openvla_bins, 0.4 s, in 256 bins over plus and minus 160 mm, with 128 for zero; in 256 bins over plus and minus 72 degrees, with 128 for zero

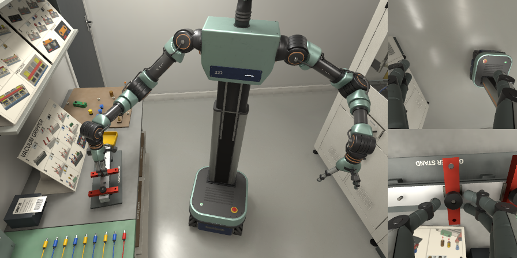R -428 187 1210, -3 77 64, 22 63 -74, 36, tips 0 -27 145, 12 26 147, -12 25 146. L 628 230 1116, -1 75 67, -98 -13 13, 126, tips 0 75 145, 12 -74 147, -12 -74 147. Base. Camera 1046, 1 -75 -66

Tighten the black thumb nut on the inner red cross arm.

127 128 128 128 65 72 73 128 128 128 128 128 128 128 128 128 128 128 128 128 128 128 255 128 128 128 128 128 128 128 128 128 128 128 128
